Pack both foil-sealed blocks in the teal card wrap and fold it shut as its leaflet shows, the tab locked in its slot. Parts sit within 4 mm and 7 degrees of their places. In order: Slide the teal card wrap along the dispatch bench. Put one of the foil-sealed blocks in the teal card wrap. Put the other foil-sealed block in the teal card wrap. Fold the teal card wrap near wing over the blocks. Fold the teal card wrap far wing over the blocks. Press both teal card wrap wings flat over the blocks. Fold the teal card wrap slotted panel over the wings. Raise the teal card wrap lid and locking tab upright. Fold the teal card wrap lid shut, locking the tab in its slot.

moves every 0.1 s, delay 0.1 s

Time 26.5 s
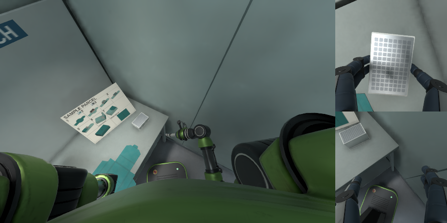C561 R516689318472582550587500549126t500425646i512574647m488574647e560649214 L322699246478596486446500584077t500546645i512452647m488452646e429655237

L539499530500525500500
L538500530500525499500
L538500530500525499500
L538500530501525499500
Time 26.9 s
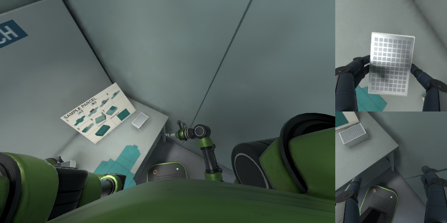C561 R516689318472582550587500549126t500425646i512574647m488574647e560649214 L334699256475596492471500596077t500546645i512452647m488452646e438656237

L539500530501525500500
L538499530501525500500
L538499530500525500500
L538500530500525499500
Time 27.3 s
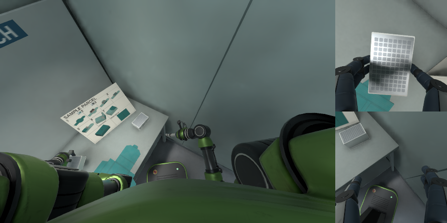C561 R516689318472582550587500549126t500425646i512574647m488574647e560649214 L346699266474596500499500600077t500546645i512452647m488452646e445657236

L538500530500525499500
L538500530500525499500
L538500529501525500500
L538500530501525500500
